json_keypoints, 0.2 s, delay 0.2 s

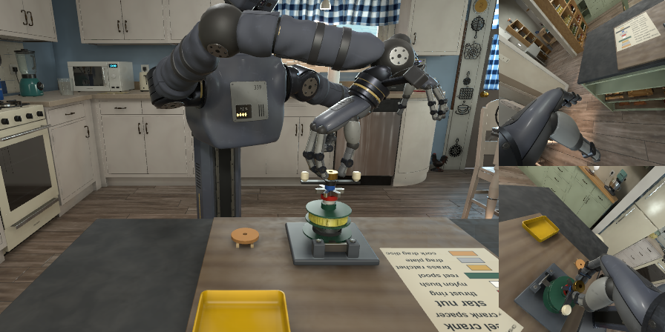R 553 -80 161, 0 0 -100, -36 -93 0, 21, tips 15 28 124, 24 64 126, 7 65 126, -10 41 66, -22 39 60. L 378 426 211, 0 0 -100, -100 0 0, 96, tips 15 12 123, 21 -106 124, 4 -106 125, -13 -107 122, -28 -104 102. Base. Camera 989 -514 344, -83 49 -28, 51 86 0
{"right": {"points": [553.7, -79.7, 281.0, 560.9, -60.7, 160.9, 545.9, -99.3, 161.1], "thumb": [15.3, 28.4, 124.5], "index": [23.9, 64.3, 125.9], "middle": [6.5, 65.4, 126.4], "ring": [-9.8, 40.6, 66.0], "little": [-21.7, 38.7, 59.9]}, "left": {"points": [378.4, 425.6, 330.9, 320.2, 425.6, 211.0, 436.2, 425.5, 210.9], "thumb": [15.0, 12.0, 123.1], "index": [21.1, -105.7, 124.2], "middle": [4.0, -106.2, 125.3], "ring": [-12.5, -106.9, 121.5], "little": [-28.1, -104.4, 102.2]}, "base": [0.0, 0.0, 0.000]}

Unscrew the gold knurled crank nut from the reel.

{"right": {"points": [552.6, -80.0, 280.3, 556.1, -68.3, 160.3, 548.1, -91.4, 160.3], "thumb": [16.1, 38.2, 121.8], "index": [23.3, 58.0, 124.3], "middle": [5.6, 58.0, 123.9], "ring": [-9.9, 40.6, 63.0], "little": [-20.7, 38.7, 56.9]}, "left": {"points": [377.8, 425.3, 331.5, 319.7, 425.2, 211.5, 435.7, 425.2, 211.4]}, "base": [0.2, 0.0, 0.000]}
